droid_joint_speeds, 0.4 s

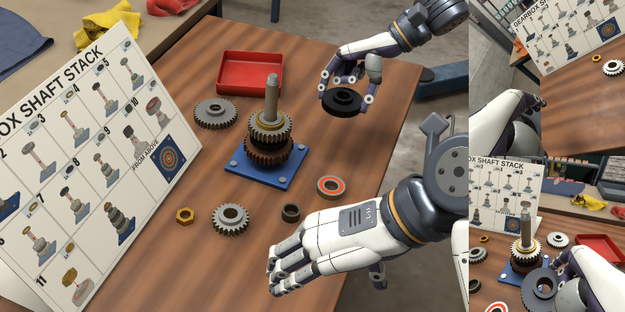R joints 73 83 -74 125 -120 52 -97, 520 -299 876, 19 46 -87, 93 -37 1, 43, tips 13 8 124, 14 87 125, 6 45 63, -10 42 56, -22 42 51. L joints 76 36 -58 115 52 -102 63, 543 120 929, 0 0 -100, -100 0 0, 96, tips 15 12 123, 21 -106 124, 4 -106 125, -13 -107 122, -28 -104 102. Torso joints 546. Base. Camera 600 469 1435, 11 -72 -69, -99 -16 0

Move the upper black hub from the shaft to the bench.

[-0.46, 0.06, -0.27, -0.08, -0.52, -0.63, 0.08, 0.71, 0.000, 0.000, 0.000, 0.000, 0.000, 0.000, 0.000, 0.000, 0.000, 0.000, 0.000, 0.000, 0.000, 0.000, 0.000, 0.00, 0.00, 0.00, 0.00, 0.00, 0.00, 0.00, 0.00, 0.000, 0.000, 0.000, 0.000, 0.000, 0.000, 0.000, 0.000, 0.000, 0.000, 0.000, 0.000, 0.000, 0.000, 0.000, 0.000, 0.000, 0.000, 0.000]
